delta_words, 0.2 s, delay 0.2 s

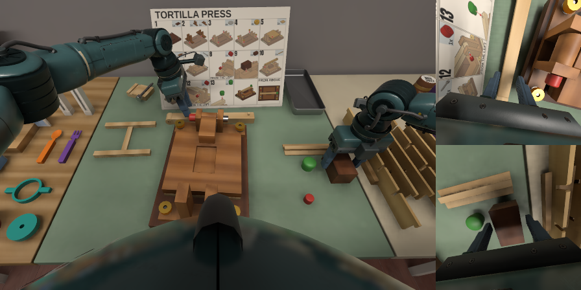R 322 465 317, 0 100 0, 100 0 2, 72. L -95 445 510, 25 97 -1, 1 -1 -100, 36. Base. Head 0 51. Camera 503, 0 78 63, 100 0 0

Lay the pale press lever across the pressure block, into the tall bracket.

R close 40 L right 0 B500500500
